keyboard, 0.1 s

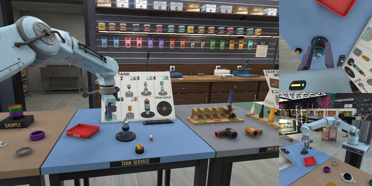R -140 238 712, -1 100 1, -35 -1 94, 32. Camera 348, 0 20 98, 100 -1 0

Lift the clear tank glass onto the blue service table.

> f17 e9 x2
